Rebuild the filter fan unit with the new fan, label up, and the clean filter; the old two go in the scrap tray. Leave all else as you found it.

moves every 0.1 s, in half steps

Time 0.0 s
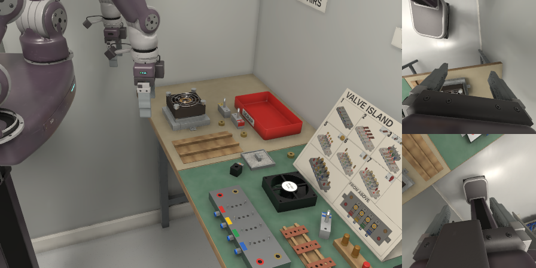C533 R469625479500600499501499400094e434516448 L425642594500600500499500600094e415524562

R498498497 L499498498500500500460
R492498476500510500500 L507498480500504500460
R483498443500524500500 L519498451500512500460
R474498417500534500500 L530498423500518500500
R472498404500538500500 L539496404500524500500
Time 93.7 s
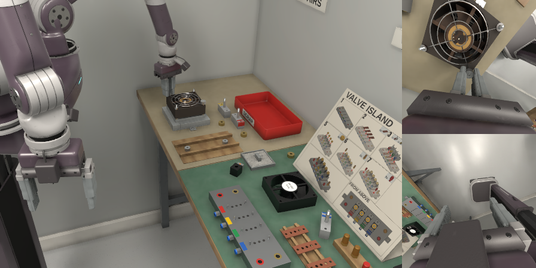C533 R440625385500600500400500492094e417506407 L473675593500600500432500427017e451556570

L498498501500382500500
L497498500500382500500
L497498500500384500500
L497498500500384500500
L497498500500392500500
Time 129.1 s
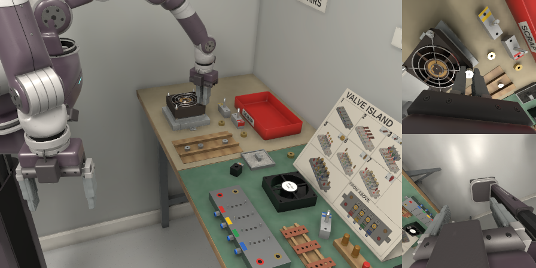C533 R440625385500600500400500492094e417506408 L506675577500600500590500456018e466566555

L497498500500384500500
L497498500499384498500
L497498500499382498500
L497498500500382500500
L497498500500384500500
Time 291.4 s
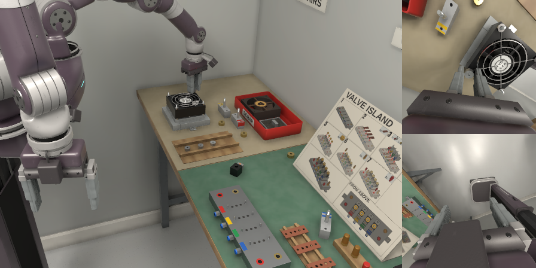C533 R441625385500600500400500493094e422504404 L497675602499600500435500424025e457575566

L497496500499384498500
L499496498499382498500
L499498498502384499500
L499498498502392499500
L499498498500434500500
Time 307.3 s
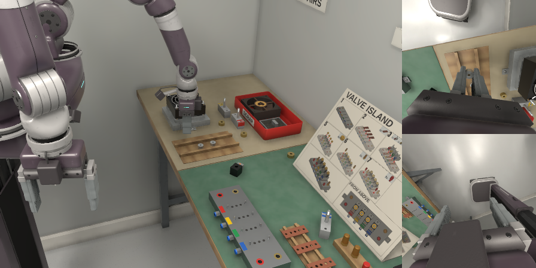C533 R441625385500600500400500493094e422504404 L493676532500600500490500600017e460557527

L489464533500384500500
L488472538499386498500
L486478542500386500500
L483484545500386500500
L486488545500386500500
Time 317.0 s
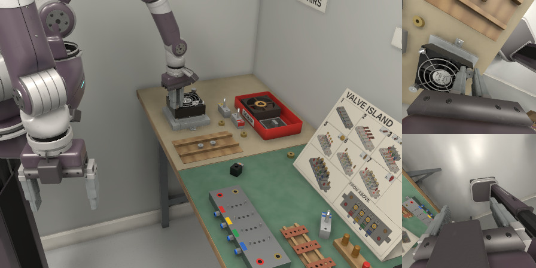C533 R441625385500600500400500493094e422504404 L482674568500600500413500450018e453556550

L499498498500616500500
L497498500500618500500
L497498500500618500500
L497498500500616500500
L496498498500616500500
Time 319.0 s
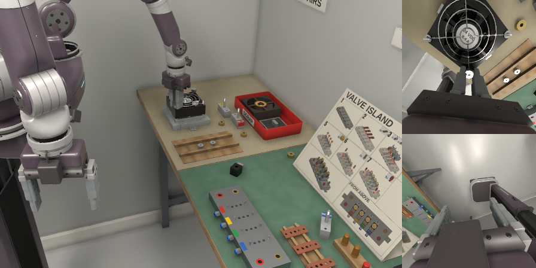C533 R441625385500600500400500493094e422504403 L482675568500600500575500434017e453557550

hold
hold
L497498500500500500500
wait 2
L497498500500450500510
L497498500500400500508
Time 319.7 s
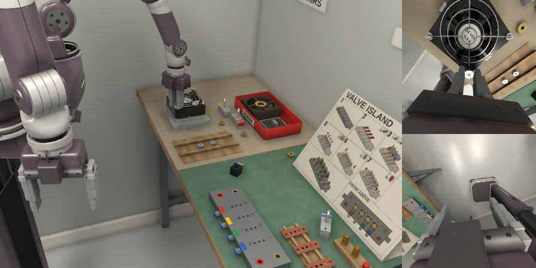C533 R441625385500600500400500493094e422504403 L482675568500600500588500452027e453557550

L497498500500384500500
L497498500500384500500
L497498500500384500500
L500500500500384500500
L499500498500384500500
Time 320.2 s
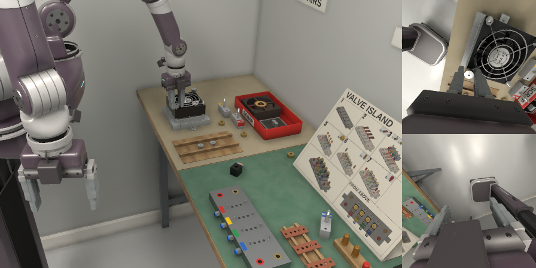C533 R441625385500600500400500493094e422504403 L482675568500600500582500557025e453557550

L497498500500384500500
L497496500500384500500
L497498500500384500500
L500498500499384498500
L500498500499384498500
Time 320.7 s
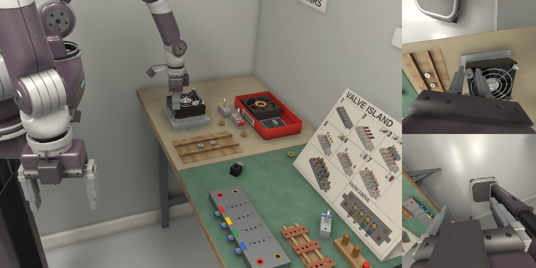C533 R441625385500600500400500493094e422504403 L482675568500600500485500599025e454556550

L497498500500384500500e496502498
L497498500500384500500
L497498500500384500500
L497498500500382500500
L499500498499384498500
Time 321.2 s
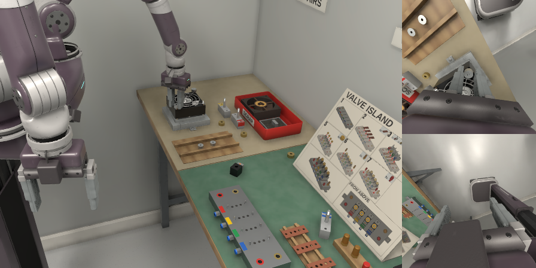C533 R441625385500600500400500493094e421504404 L482675568500600500405500530025e453556550

L500500500499384498500
L498498501500382500500
L497498500500382500500
L499498498500384500500
L497498500500384500500
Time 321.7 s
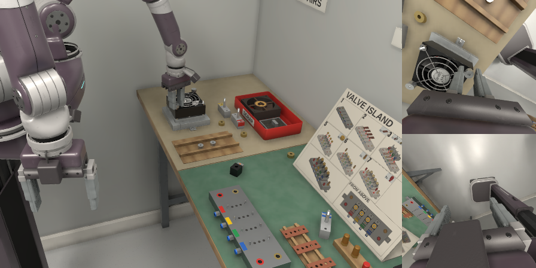C533 R441625385500600500400500493094e421504404 L482675568500600500431500427025e454556550

Re502500499 L497498500499384498500e493502498
L497498500500384497500
L500498500502384499500
L499498498500392500500
L497498500500432500500
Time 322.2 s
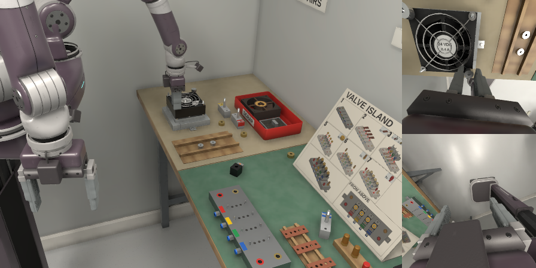C533 R441625385500600500400500493094e422504404 L482675568500600500528500404025e453556550

L497498500500486500474
L497498500500546500500
L497498500500594500500
L497498500500614500500
L497498500500616500500
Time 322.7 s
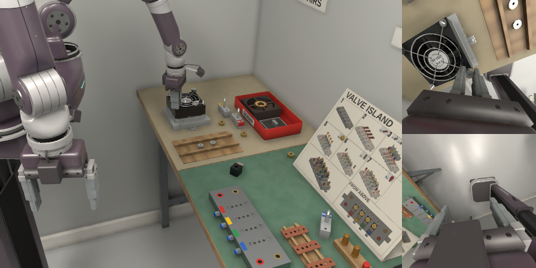C533 R441625385500600500400500493094e422504404 L482675568500600500463500407018e453556550

L497498500500616500500
L497498500501618502500
L497498500501616502500
L497498500500616500500
Re502500499 L497498500500616500500e495504496
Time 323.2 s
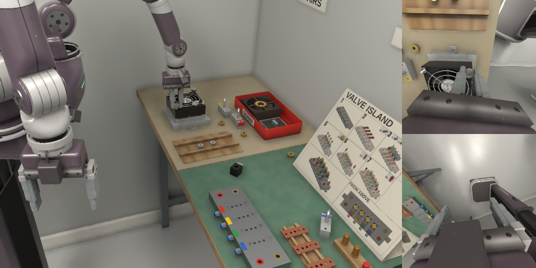C533 R441625385500600500400500493094e422504404 L482675568500600500400500492018e454556550

L497498500500618500500
L497498500500616500500
L497498500500616500500
L497498500500616500500
L497498500500616500500
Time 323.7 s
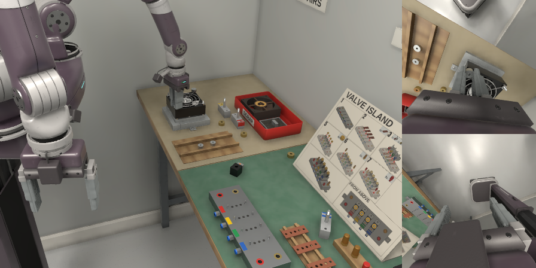C533 R441625385500600500400500493094e422504404 L482675568500600500449500586018e453557550

L497498500502618499500
L497498500502618499500
L497498500501616502500
L497498500501616502500
L497498500501616502500
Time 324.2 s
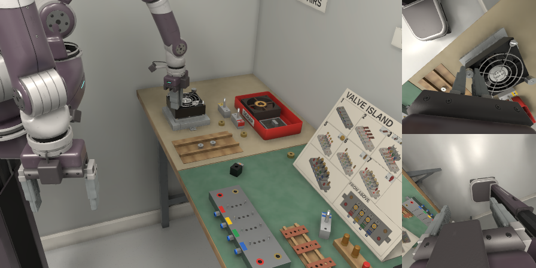C533 R441625385500600500400500493094e422504404 L482675568500600500555500583018e453556550

L496498501502616499500
L496498501502616499500
L497498500500618500500
L497498500501618502500
Re502500499 L497498500500616500500e495504496
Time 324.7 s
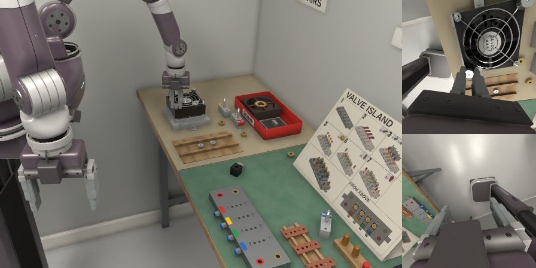C533 R441625385500600500400500493094e422504404 L482675568500600500599500487018e454556550

L497498500500616500500
L497498500502608499500
L497498500502566499500
L498498501500522500500
hold
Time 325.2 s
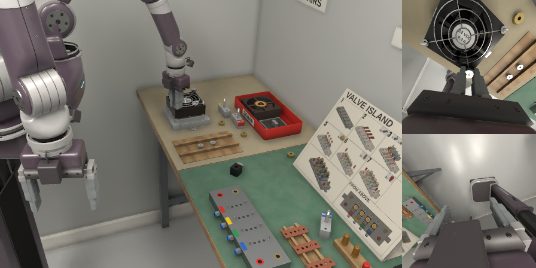C533 R441625385500600500400500493094e422504404 L482675568500600500572500431018e453557550

hold
L498498501500450500510
L498498501500400500508
L498498501500384500500
L497500500500384500500
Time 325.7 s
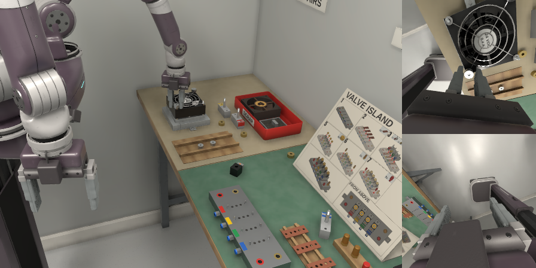C533 R441625385500600500400500493094e422504404 L482675568500600500600500494028e453557550

L496500498500384500500
L497498500500384500500
L499498498500384500500
L499498498500384500500
L498498501499384498500
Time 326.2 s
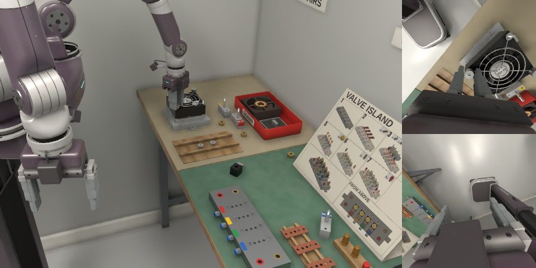C533 R441625385500600500400500493094e422504404 L482675568500600500550500587025e454557550

L498498501499382498500
L497498500500382500500
Re502500499 L499498498500384500500e496504495
L499498498500384500500
L497498500500384500500
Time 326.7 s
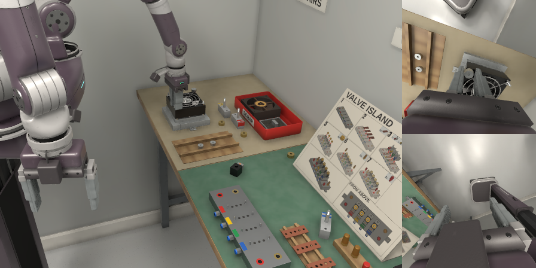C533 R441625385500600500400500493094e422504404 L482675568500600500443500582026e453557550

L497498500499384498500
L498498501499384498500
L498498501500382500500
L497500500500382500500
L499498498499384498500
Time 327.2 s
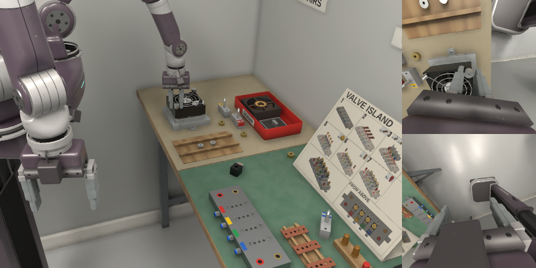C533 R441625385500600500400500493094e422504404 L482675568500600500401500485025e453557550

L499498498499384498500
L497498500500384500500
L497498500500384500500
L499498498500384500500
L500498500500384500500
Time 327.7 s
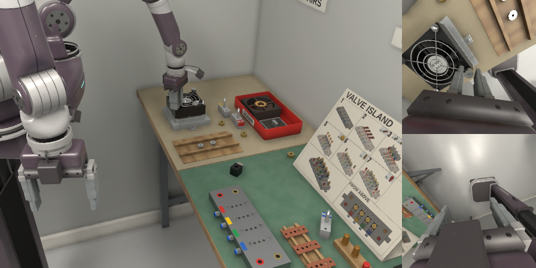C533 R441625385500600500400500493094e422504404 L482675568500600500469500405026e454556550

Re502500499 L498498501500382500500e495504496
L497498500502392499500
L499498498502432499500
L499498498500484500474
L497498500500546500500
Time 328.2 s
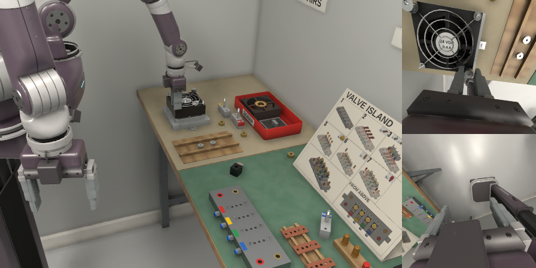C533 R441625385500600500400500493094e422504403 L482675568500600500525500403018e453557550

L498498501500596500500
L497498500500614500500
L497498500500616500500
L497498500500616500500
L497498500500618500500
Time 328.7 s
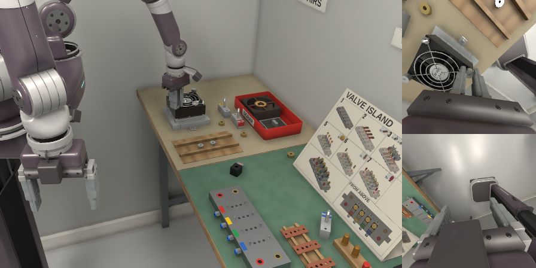C533 R441625385500600500400500493094e422504403 L482675568500600500427500432018e453557550

L497498500500616500500
L497498500500616500500
L497498500500618500500
L497498500500618500500
L497498500500616500500
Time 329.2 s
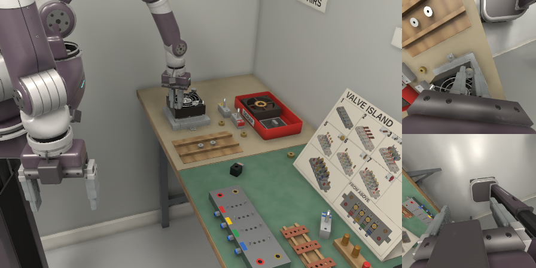C533 R441625385500600500400500493094e422504403 L482675568500600500407500536018e454556551

L497498500502616499500
Re502500499 L497498500502616499500e495504496
L497498500500616500500
L497498500501616502500
L497498500501618502500
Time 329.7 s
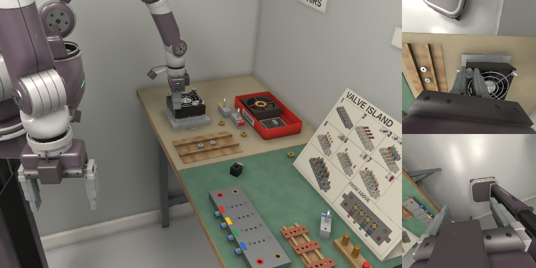C533 R441625385500600500400500493094e422504403 L482675568500600500492500600018e453557550

L497498500501618502500
L497498500500616500500
L497498500502616499500
L497498500502616499500
L497498500501618502500
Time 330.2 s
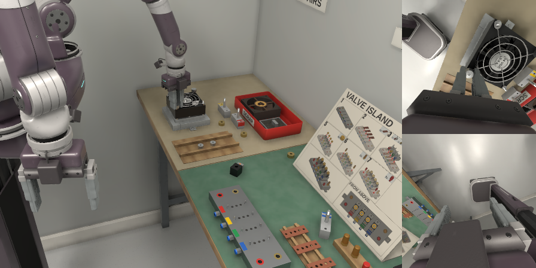C533 R441625385500600500400500493094e422504403 L482675568500600500586500552018e453557550

L497498500501616502500
L497498500500616500500
L497498500500616500500
L497498500500616500500e494502499
L497498500500608500500
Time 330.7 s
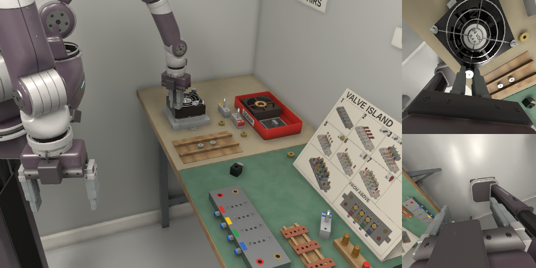C533 R441625385500600500400500493094e422504404 L482675568500600500584500446018e453557550

L497498500500568500500
hold
L497498500500504500500
hold
hold
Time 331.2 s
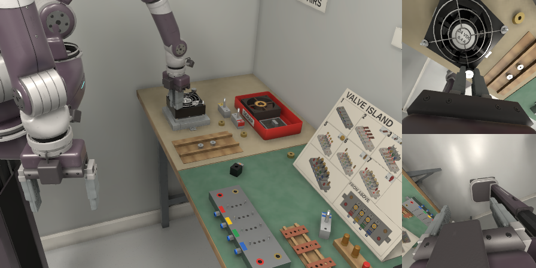C533 R441625385500600500400500493094e422504404 L482675568500600500572500430018e453557550

L497498500500450500510
L497498500500400500508
L498498501500384500500
L498498501500384500500
L500498500500382500500
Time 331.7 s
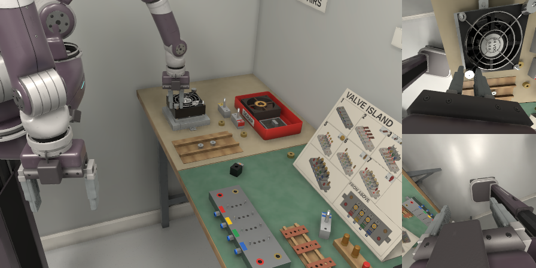C533 R441625385500600500400500493094e422504404 L481675568500600500599500516026e453557550

L500498500502382499500
L497498500502384499500
L497498500499384498500
L497498500499384498500
L497500500500384500500
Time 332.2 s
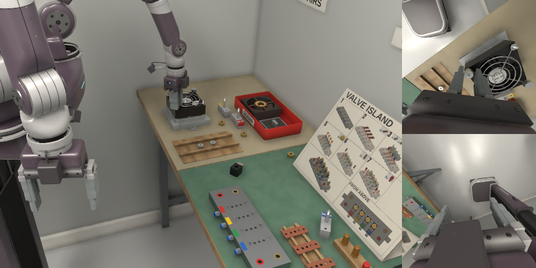C533 R441625385500600500400500493094e422504404 L482675568500600500529500596026e454556550

Re502500499 L499500498500384500500e495504496
L499498498499384498500
L497496500499384498500
L497498500498384501500
L497500500498384501500
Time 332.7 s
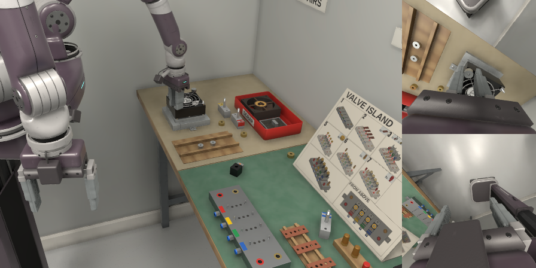C533 R441625385500600500400500493094e422504404 L482675568500600500427500568026e453557550

L499500498499384498500
L500498500500384497500
L498498501500384500500
L497498500500384500500
L497498500500384500500
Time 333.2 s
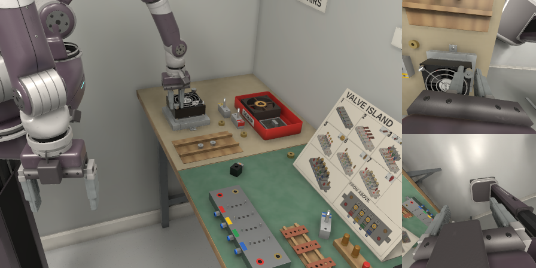C533 R441625385500600500400500493094e422504404 L481675568500600500407500464026e454557550

L500498500499382498500
L500498500499384498500
Re502500499 L497498500500384500500e495502496
L497498500500384500500
L499498498502384499500
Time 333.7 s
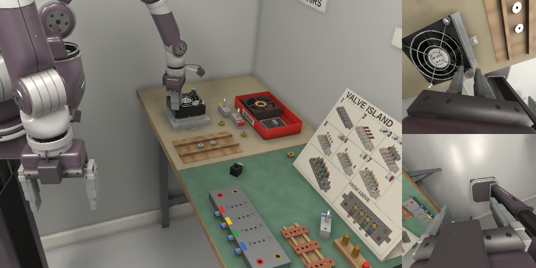C533 R441625385500600500400500493094e422504404 L482675568500600500491500400026e453557550

L497498500500392500500
L497498500500432500500
L497498500500486500474
L499498498500546500500
L498498501500594500500
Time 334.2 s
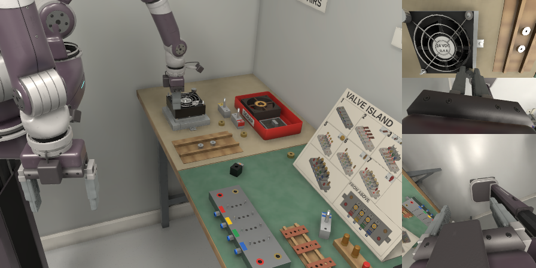C533 R441625385500600500400500493094e422504404 L482675568500600500507500400019e453557550

L498498501500614500500
L497498500500616500500
L497498500500616500500
L499498498500618500500
L499498498502616499500
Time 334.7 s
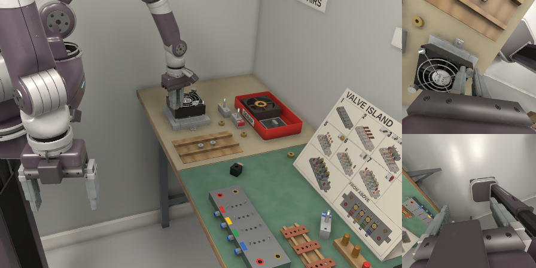C533 R441625385500600500400500493094e422504404 L482675568500600500413500450019e453557550

L497498500502618499500
L497498500500616500500
L497498500500616500500
L497498500500618500500
Re502500499 L497498500502616499500e496504495
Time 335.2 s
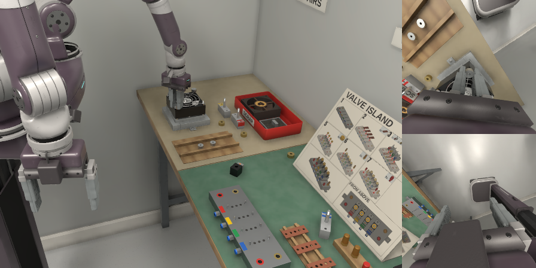C533 R441625385500600500400500493094e422504404 L482675568500600500417500556019e454557551

L497498500502616499500
L496498498501616502500
L496498498501618502500
L497498500501618502500
L497498500501616502500
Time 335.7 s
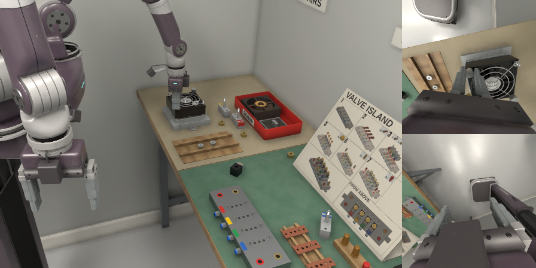C533 R441625385500600500400500493094e422504403 L482675568500600500514500599019e453557550

L496498501502616499500
L496498501502616499500
L496498501503616500500
L496498501503616500500
L496498501503616500500
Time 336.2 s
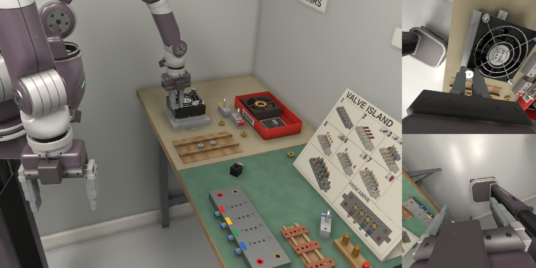C533 R441625385500600500400500493094e422504403 L482675568500600500595500531019e454557551

Re502500499 L497498500502616499500e495504496
L497498500500618500500
L498498501500618500500
L498498501502608499500
L498498501502566499500
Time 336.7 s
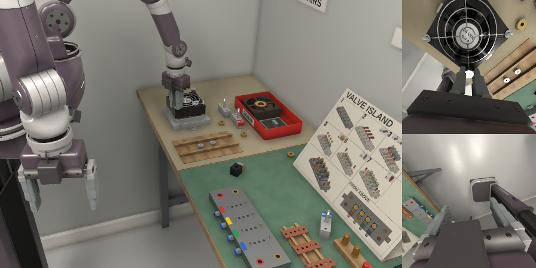C533 R441625385500600500400500493094e422504403 L482675568500600500575500434019e453557550

L498498501500522500500
hold
hold
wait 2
L498498501500452500510
L498498501500402500507
